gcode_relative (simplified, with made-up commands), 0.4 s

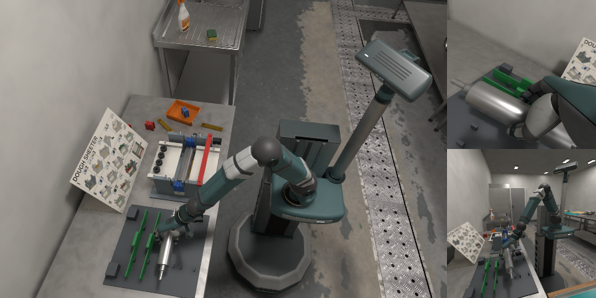R 313 -518 104, 33 0 -94, -1 -100 0, 42, tips 13 18 124, 22 75 125, 5 75 125. Base. Camera 698 -262 1305, -59 -6 -80, -13 99 2

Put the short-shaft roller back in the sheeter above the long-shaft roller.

G91 G1 X2.0 Y-4.3 Z76.1 A0.0 B0.0 C0.0 S27.5
M100 (thumb) 1.7 0.0 -0.8
